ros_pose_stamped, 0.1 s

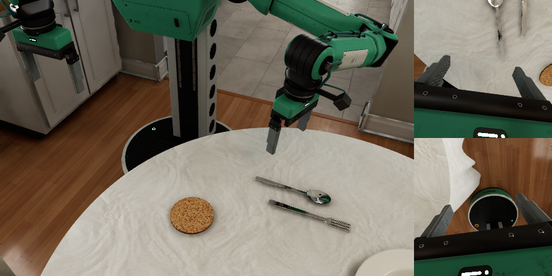R 596 11 245, 0 0 -100, 0 -100 0, 110. L 431 502 121, 0 -5 -100, 92 -38 2, 110. Camera 1088 576 673, -69 -29 -66, -39 92 0
right_pose: {position: {x: 0.5960, y: 0.0114, z: 0.2455}, orientation: {x: 1.000, y: 0.000, z: -0.001, w: 0.001}}
right_gripper: {position: 0.1100}
left_pose: {position: {x: 0.4309, y: 0.5017, z: 0.1212}, orientation: {x: 0.831, y: 0.555, z: -0.014, w: 0.020}}
left_gripper: {position: 0.1100}

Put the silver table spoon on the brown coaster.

right_pose: {position: {x: 0.5961, y: 0.0114, z: 0.2454}, orientation: {x: 1.000, y: 0.000, z: 0.000, w: 0.001}}
left_pose: {position: {x: 0.4454, y: 0.4971, z: 0.1160}, orientation: {x: 0.793, y: 0.608, z: -0.013, w: 0.016}}
